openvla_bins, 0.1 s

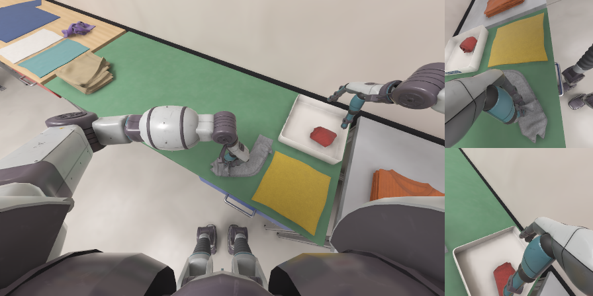R 482 -155 628, 0 45 89, -1 -89 45, 119, tips 21 -14 152, 30 128 154, 6 130 155. L 32 68 700, -37 43 82, -93 -15 -34, 0, tips 22 -48 153, 31 -66 156, 5 -61 153. Base. Head 0 63. Camera 1514, 0 -45 -89

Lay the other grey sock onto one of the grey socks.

128 128 128 128 128 128 255 128 128 128 128 128 128 128 128 128 131 128 128 128 118 132 0 128 128 128 128 128 128 128 128 128 128 128 128 128 128
